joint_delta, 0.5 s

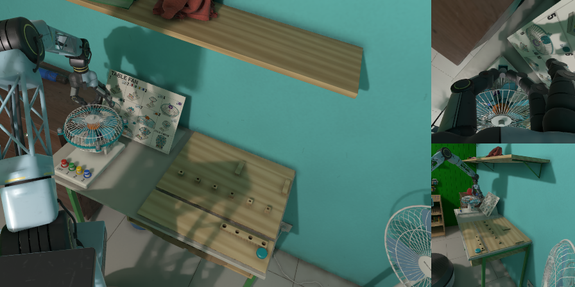R joints -13 51 -20 77 17 54 69, 867 6 202, 1 -3 -100, 20 -98 3, 12, tips 0 -20 175, 30 95 176, 0 16 177, -30 94 176. Torso joints 569. Camera -314 -244 1151, 67 -22 -71, -18 -97 14

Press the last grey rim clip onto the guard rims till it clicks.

R502513504502503485498488t500536479i500501499m500448463r500502499
